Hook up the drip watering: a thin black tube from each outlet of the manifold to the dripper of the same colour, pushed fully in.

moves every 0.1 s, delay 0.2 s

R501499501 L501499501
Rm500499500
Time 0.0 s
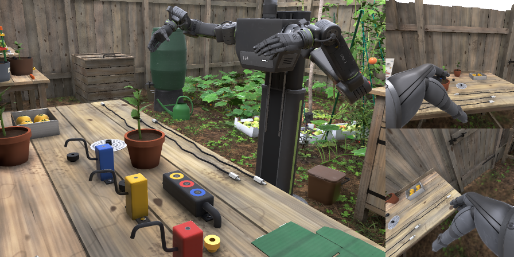C518 R463527651503556417410538522081t513490603i518589604m503590605r489590602l476588586e502512753 L561524526430563534565535568081t513510603i518411604m503411605r489410602l476412586e652557557

Ri498500500m500484499r500491501l500498501
Ri496500500m500463488r500464495l502480506
Ri496500500m501453468r502446473l505455497
Ri497500500m502465463r502457456l506449473
Rl503468461
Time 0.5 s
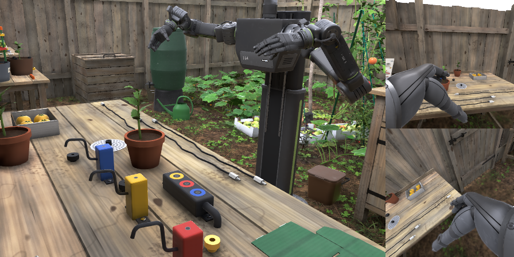C518 R463527651503556417410538522073t513490603i515589604m503562599r489565601l477575591e502512753 L561524527430563534565535568081t513510603i518411604m503411605r489410602l476412586e652557557

Rl502489471
Rm500499494l501499488
Rr500500496l501500495
Rm500500497r500500498l500500498 Lm500501500
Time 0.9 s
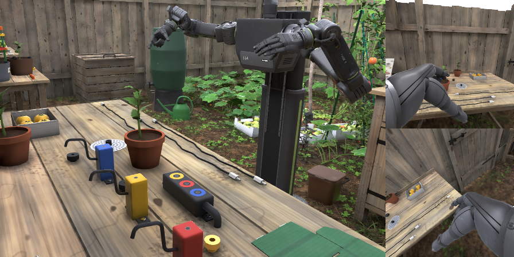C518 R463527651503556417410538522061t513489603i513589604m505537566r491533560l482532554e502512753 L561524527430563534565535568081t513510603i518411604m503411605r489410602l476412586e652557557

Rr500500498l500500498 Li498500500m500516499r500509501l500502501
Rr500500499l500500499 Li496500500m500537488r500536496l502520506
Li496500500m501547468r502554473l505545497
Li497500500m502535463r502544457l506551473
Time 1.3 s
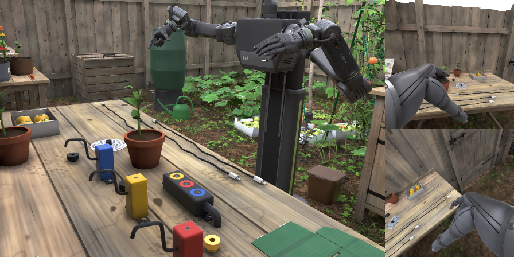C518 R463527651503556417410538522061t513489603i513589604m505537563r491533557l482532551e502512753 L561524527430563534565535568081t513510603i517411604m503420605r489416603l477414587e652557557

Lr502520462l503532461
Ll502511471
Lm500501494l501501488
Lr500500496l501500495
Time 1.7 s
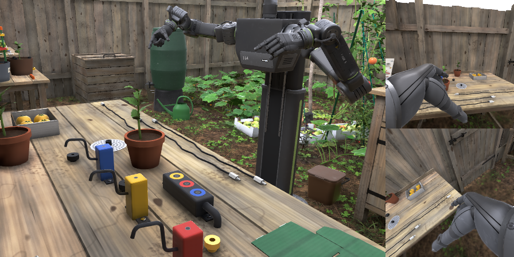C518 R463527651503556417410538522061t513489603i513589604m505537563r491533556l482532551e502512753 L561524527430563534565535568061t513510603i513411604m505463568r491467561l482468559e652557557

Lm500500497r500499497l500499497 B505501494
Ll500499497 B517503481
L499501499r500500499l500500499 B530505466
B536507458
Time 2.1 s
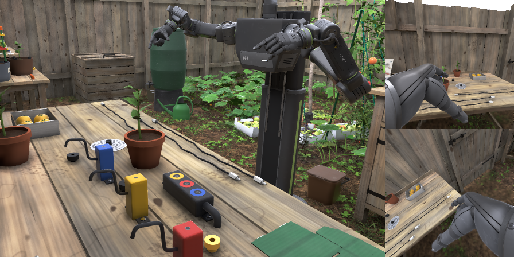C518 R462526652502556417410538523061t513489603i513589604m505537563r491533556l482532551e502512753 L559524527431563535565536567061t513511603i513411604m505464563r491466556l482467551e651557556

B533506462
B521504477
hold
hold
